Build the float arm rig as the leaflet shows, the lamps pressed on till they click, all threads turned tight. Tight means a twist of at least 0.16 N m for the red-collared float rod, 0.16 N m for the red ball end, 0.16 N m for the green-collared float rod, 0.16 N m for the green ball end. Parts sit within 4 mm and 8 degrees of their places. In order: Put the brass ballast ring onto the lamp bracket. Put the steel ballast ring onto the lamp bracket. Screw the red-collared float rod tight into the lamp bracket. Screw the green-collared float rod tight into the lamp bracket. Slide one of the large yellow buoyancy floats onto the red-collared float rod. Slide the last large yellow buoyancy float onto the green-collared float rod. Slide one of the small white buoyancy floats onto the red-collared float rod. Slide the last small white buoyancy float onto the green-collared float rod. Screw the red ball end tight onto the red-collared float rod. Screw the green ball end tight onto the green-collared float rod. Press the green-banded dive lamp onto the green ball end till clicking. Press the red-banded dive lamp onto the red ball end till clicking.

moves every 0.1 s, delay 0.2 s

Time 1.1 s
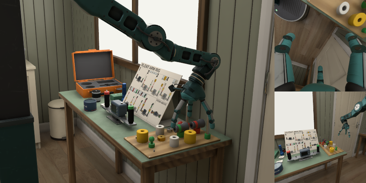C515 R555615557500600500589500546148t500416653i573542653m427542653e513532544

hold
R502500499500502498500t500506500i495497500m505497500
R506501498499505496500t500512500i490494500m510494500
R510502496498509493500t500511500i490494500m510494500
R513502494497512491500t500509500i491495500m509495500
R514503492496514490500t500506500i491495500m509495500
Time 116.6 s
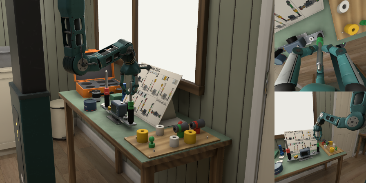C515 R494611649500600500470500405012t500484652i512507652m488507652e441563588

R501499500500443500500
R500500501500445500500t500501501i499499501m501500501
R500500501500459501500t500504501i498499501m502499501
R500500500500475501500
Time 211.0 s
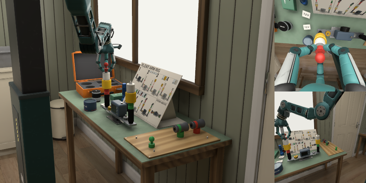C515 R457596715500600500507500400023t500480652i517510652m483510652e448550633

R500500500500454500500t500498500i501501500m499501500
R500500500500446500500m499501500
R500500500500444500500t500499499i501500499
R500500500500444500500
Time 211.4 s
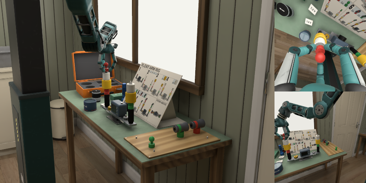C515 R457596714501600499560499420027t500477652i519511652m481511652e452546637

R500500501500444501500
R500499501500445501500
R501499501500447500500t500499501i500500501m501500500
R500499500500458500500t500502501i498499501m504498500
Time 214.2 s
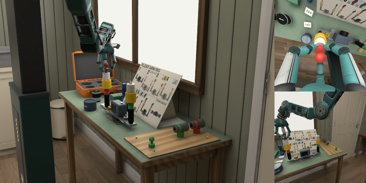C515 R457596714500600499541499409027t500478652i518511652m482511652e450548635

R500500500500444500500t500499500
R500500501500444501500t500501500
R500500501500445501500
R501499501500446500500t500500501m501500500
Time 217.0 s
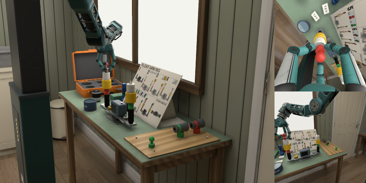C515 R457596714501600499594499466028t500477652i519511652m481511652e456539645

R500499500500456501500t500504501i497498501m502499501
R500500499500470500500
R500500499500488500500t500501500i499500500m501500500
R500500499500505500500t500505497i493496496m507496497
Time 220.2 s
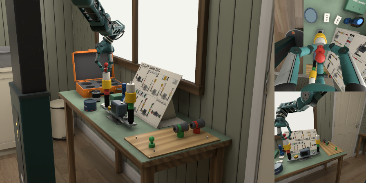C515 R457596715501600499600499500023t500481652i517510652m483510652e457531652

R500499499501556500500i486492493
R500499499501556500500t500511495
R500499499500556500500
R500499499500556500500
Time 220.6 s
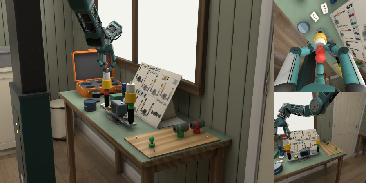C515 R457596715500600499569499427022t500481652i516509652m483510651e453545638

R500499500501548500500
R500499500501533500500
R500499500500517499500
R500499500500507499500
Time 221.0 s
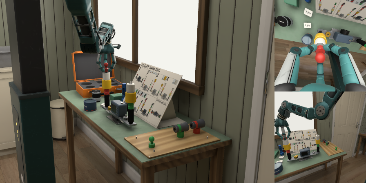C515 R457596715499600500508500400022t500481652i516509652m483510651e448550633

hold
R500499500500500500500
hold
R500499500500496500500t500506498i493496497m507495497
R500499500500490500500t500501500i499500500m501500500
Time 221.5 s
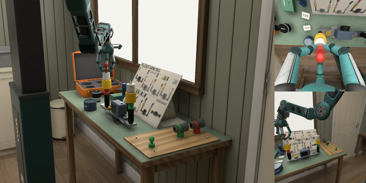C515 R457596715500600500502500400022t500481652i516510652m483510651e447550633

R500499499499476500500t500499500i501500500m499500500
R500500499499459500500t500498500i501501500m499501500
R500500500500449500500t500498499i501501499m498501499
R500500500500445501500i501501499
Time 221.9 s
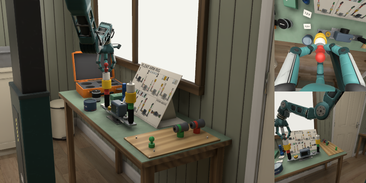C515 R457596714500600499527499404026t500479653i518510652m482511652e450548635

R501499500500444501500
R501499501500443500500
R500500501500444500500
R500500501500446500500i501500500
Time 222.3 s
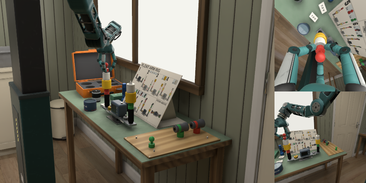C515 R457596714500600499583499444029t500477652i519511651m480511651e455542641

R500499500500453501500t500503501i498499501m502499501
R500499499500467501500
R500500499500485500500t500504501i497498501m502499501
R500500499500502500500t500501500i499500500m500500501
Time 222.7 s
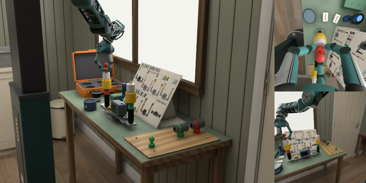C515 R457595715500600500597500523028t500478652i519511652m481511652e458524657

R500500500500520500500t500505497i494497497m506497497
R501501500500539500500t500510495i488493494m512493494
R501501500500551500500i489494494m511494494
R500500499500556500500
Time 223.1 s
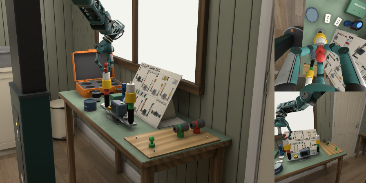C515 R457596715501600500599499511024t500480652i517510652m482510652e457531652

R500499499500557500500t500510496i489493494m512493494
R500499499500556500500t500511495i487492493m513492493
R500499499500556500500t500512495m514492493
R500499499500556500500
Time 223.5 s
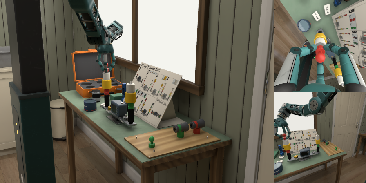C515 R457596715500600499577499436022t500481652i516510652m483510652e453545639

R500499499501549500500
R500499499501534499500
R499499500500516499500t500507497i492495496m508495496
R500499500500498500500t500501500i499500500m501500500
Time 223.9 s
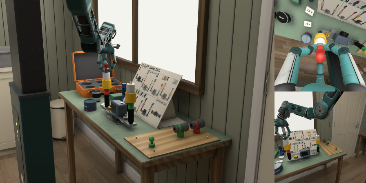C515 R457596715499600499519500402022t500481652i516509651m483510652e449549634

R500499499500480500500t500499500i501500500m499500500
R500499499499461500500t500498500i501501500m499501500
R500500499499449500500t500498499i501501499m498501499
R500500500500445500500t500499499i502501499
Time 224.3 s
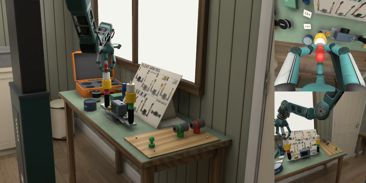C515 R457596714500600500525500403026t500479653i518510652m482511652e450548634

R500500501500444500500m499501500
R501500501500443500500
R500500501500444501500
R500499501500445501500t500499500i501501501
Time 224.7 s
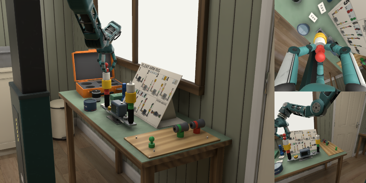C515 R457596714501600499587499451029t500477652i520511651m480512651e455540644

R500499500500452501500t500503501i499499502m502499501
R500499500500466500500i498499501m503498501
R499500499500483500500t500504500i496498500
R500500499500500500500t500502499i497498499m502499499
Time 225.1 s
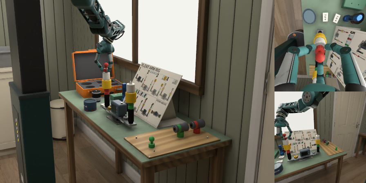C515 R457596715500600500597500522029t500478652i520512653m480511652e458524657

R501500499500518500500t500505497i493496497m508496496
R501500500500537500500t500508496i490494495m512493494
R500500500500551500500m510494495
R500500499500556500500t500510496i489494494m511493494
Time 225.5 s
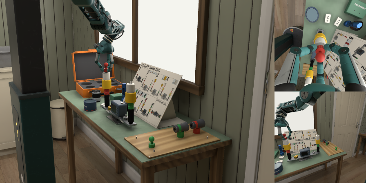C515 R457596715501600500599499513024t500480652i517510652m483510652e457531652

R500499499500556500500t500511496i488493494m513493494
R500499499500556500500t500512495i486492493m514492493
R500499499500556500500t500513494i486492492m515491492
R500499499501556499500
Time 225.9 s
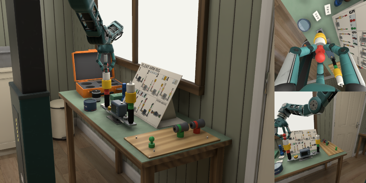C515 R457596715500600499578499438022t500481652i517510652m483510652e453544639

R500499499501550499500
R499499500501536500500
R500499500500518500500t500507497i491495496m509495496
R500499500500500500500t500501499i498499499m502499499
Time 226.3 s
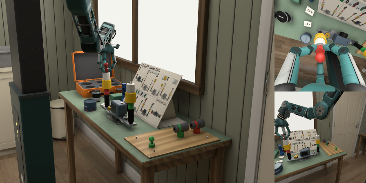C515 R457596715500600500515500401022t500481652i516509651m483510652e448550633

R500499500500482500500t500499500i501500500m499500500
R500499499499463500500t500499500i501501500m499501500
R500500499499450500500t500498500i501501500m499501500
R500500500500444500500t500498500i502501500m498501500
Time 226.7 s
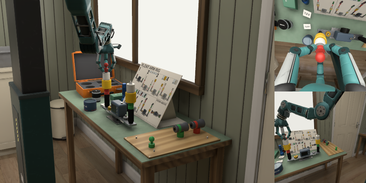C515 R457596714500600499523499403025t500479652i518510652m482511652e450548634

R500500500500444501500
R501499501500444501500
R500499501500444500500
R500500501501445500500t500499500i501501500
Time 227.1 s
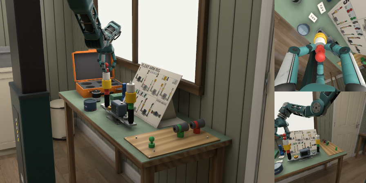C515 R457596714501600499586499449030t500477652i520511652m480512652e456540644

R500500500500451501500t500504500i498499500m503498500
R500499500500464501500t500505500i497498500m504498500
R499499500500481500500m504498500
R500500499500499500500t500501499i499500499m501499499
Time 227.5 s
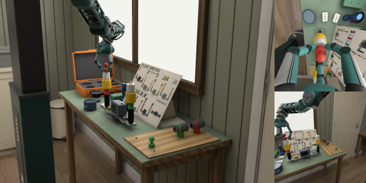C515 R457596715500600500598500521028t500478652i519511652m481511652e458525656

R500500499500516500500t500505497i495497497m507496496
R501501500500535500500t500509496i489494495m512493494
R500500500500549500500t500510495i488493494m513493493
R500499499500556500500t500508497i491495496m511494495
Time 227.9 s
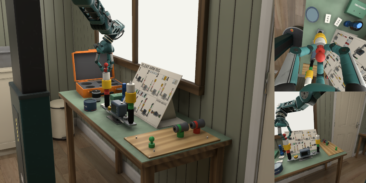C515 R457596715501600500599499515024t500480652i518510651m483510652e458530652

R500499499500557500500t500510496i490494495m512493494
R500499499500556500500t500511495i488493494m514492493
R500499499500556500500t500512495i487492493m515491492
R500499499500556500500
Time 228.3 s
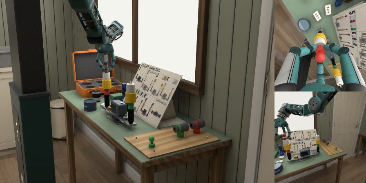C515 R457596715500600499585499447023t500480652i517510651m483510652e455542642

R500499500501551500500
R499499500501537499500
R500499500500522499500
R500499500500510500500t500509496i490494495m511493494
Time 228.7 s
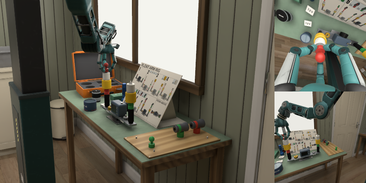C515 R457596715499600500516500401022t500481652i517510651m483510652e448549633

Rt500507497i492495496m510494495
hold
hold
hold
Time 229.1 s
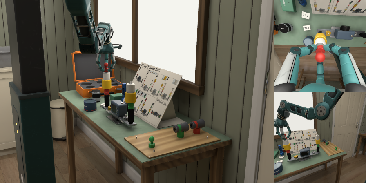C515 R457596715500600500502500400023t500481652i517510651m483510652e447550633

hold
R500498499
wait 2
R500498500500493500500t500505498i494497498m507496497
R500498500500484500500t500501499i499499499m502499499
R500499499500468500500t500499500i501500500m499500500
R500499499500453500500t500499500i501501500m499501500
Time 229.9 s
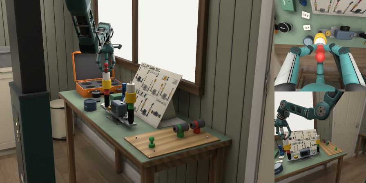C515 R457596715500600500506500400023t500480652i517510651m483510652e448550633

R500499500500445500500t500498500i501501500m498501500
R501500500500444500500
R501500500500444500500
R500500500500443501500
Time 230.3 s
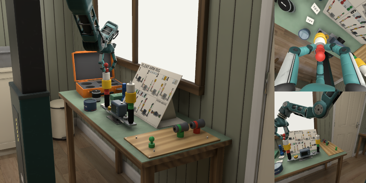C515 R457595714501600500570499428028t500478652i519511652m481511652e454544640

R500500501500443501500
R500499501500447500500t500502500i499499500m502499500
R499499500500461500500t500504500i501501500m503498500
R499500499499477500500t500501500i500500501m501500500
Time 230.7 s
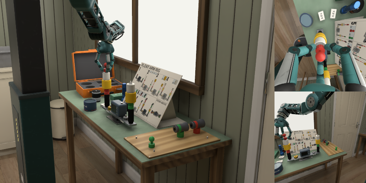C515 R457595715500600500600500502029t500477652i519511652m480511652e458529653

R500500499499495500500t500508497i490494496m510494495
R501500500500512500500t500514493i480489490m519489489
R501500500500532500500t500512494i484491491m516491491
R501500500500547500500t500514493i481489489m519489489
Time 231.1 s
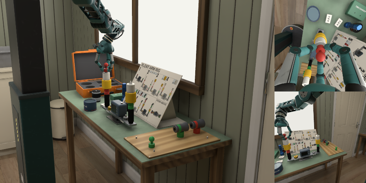C515 R457595714501600500596500527024t500480652i518510652m483510652e458525656

R500499499501555500500t500517491i478488486m522487486
R500499499501557500500t500520489i475486484m525485483
R500499499500556500500t500523487i472484480m528484480
R500499500500556500500t500525485i469482477m531482477
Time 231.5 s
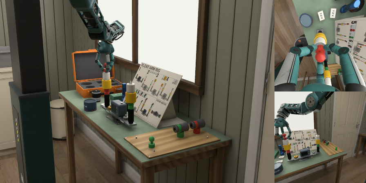C515 R457596714500600500592499460022t500481651i517510651m484509651e455541642

R500499499500556500500t500526484i468481475m532481475
R500498499500553499500
R500498500500540499500
R500498500501523500500t500520489i475485483m525485483
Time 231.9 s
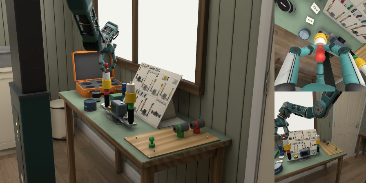C515 R457596715499600499534499406021t500481651i516509651m484509651e449549634

R500498499501505500500t500507497i491495496m509494496
R500498499500489499500t500499500i500500501m500500501
R500499499499469499500t500499500i501500500m499500500
R501500499499453500500t500499499i501501499m499501499
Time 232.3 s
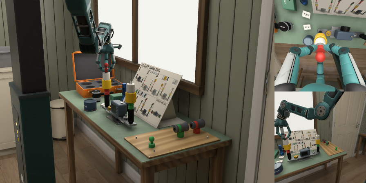C515 R457596715500600500509500400022t500481651i517510652m483510652e448549633

R501500500500445501500
R501500500500443501500
R500500500500443500500
R500499500500444500500t500501500
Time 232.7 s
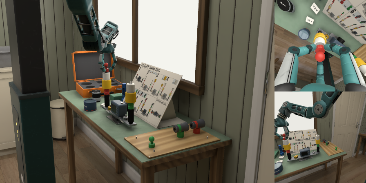C515 R457596714500600499569499428027t500478651i519511651m482511651e454544640

R500499500500444500500
R500499500500446501500t500496501i500500501m500500501
R500500500500460501500t500496501i502501501m502499501
R500500500500477501500m502499501
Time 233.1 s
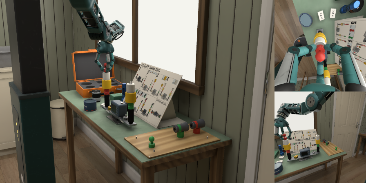C515 R457595714501600500600499502027t500478651i519511651m482511651e458529653

R499500500500496500500t500503499i495497498m504497498
R499499500500512500500t500516494i480489490m518490489
R500500499500531500500t500526487i469482479m530483478
R500500500500547500500t500525486i468481475m533481474
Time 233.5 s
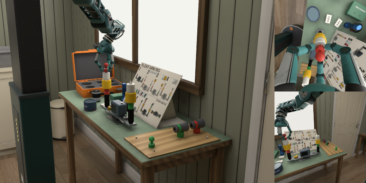C515 R457595715500600500596500527027t500477651i518510651m483510652e458526656

R500499499500555500500t500522488i472484479m530482477
R500499499500556500500t500522487i471483478m531482476
R500499499500557500500t500524487i470483477m532481475
R499499499500557500500
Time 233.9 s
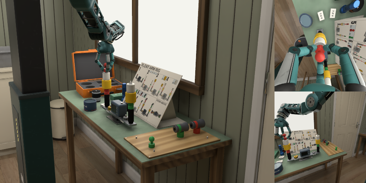C515 R457596715500600499592499461021t500480650i516509650m484509651e455541643

R499499499500556500500
R499499500500553500500
R499499500501540499500
R500499500501523499500t500518491i476486484m526485483
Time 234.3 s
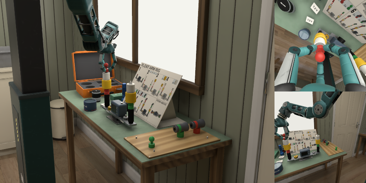C515 R457596714499600499534499406021t500481650i516509650m484509651e449549634

R500499500500505500500t500506497i491495495m510495495
R500499500500489500500t500499500i500500501m499500500
R500499500499469500500t500499500i501500500
R500499500499452500500
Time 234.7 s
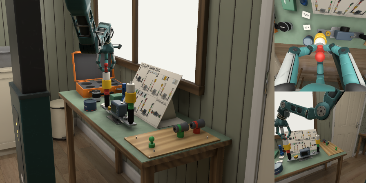C515 R457596714500600500509500400023t500480650i516509651m483510651e448550633

R500500500500445500500
R500500500500444501500
R500500500500444501500i498499499
R500500500500444500500t500502499
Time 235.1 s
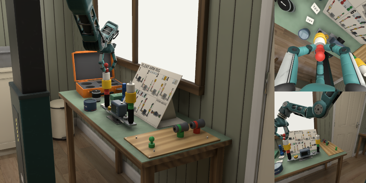C515 R457595714501600499570499428026t500478651i518510651m482510651e454544640

R500500500500444500500i497498499
R500499500500446500500t500501500i496498499m504498499
R500499500500460501500t500512495i483490491m518490490
R499499500500476501500t500523488i471483480m530483479
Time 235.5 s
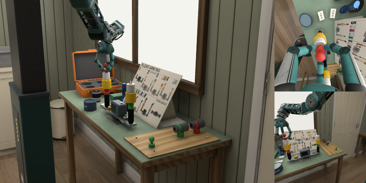C515 R457595714501600500600499502026t500478650i518510651m482510651e457530653

R499499500500495500500t500524487i471483479m530483478
R499499499500512500500t500518491i477486485m524486484
R500499499500529500500t500517492i478487486m523486485
R500500500500542500500t500516492i478487486
